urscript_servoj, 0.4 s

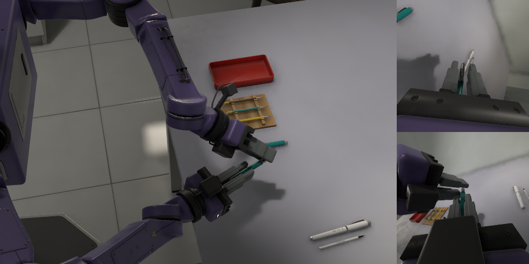R joints 90 70 64 118 127 -35 164, 583 -179 896, 85 53 0, 52 -83 -23, 10. L joints 94 -4 82 72 21 81 112, 632 -141 904, 78 -11 -61, 41 -65 64, 21. Torso joints 634. Camera 423 -1019 1983, 5 66 -75, 100 -8 -1
servoj([1.5633, 1.2207, 1.1100, 2.0669, 2.2147, -0.6057, 2.8668]) # right
rq_move(227) # right
servoj([1.6411, -0.0745, 1.4331, 1.2529, 0.3713, 1.4137, 1.9595]) # left
rq_move(197) # left
set_torso([0.634])

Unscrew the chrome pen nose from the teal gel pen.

servoj([1.5938, 1.2162, 1.0741, 2.0694, 2.2201, -0.6201, 2.6857]) # right
rq_move(255) # right
servoj([1.6380, -0.0728, 1.4370, 1.2512, 0.3760, 1.4112, 1.9579]) # left
rq_move(255) # left
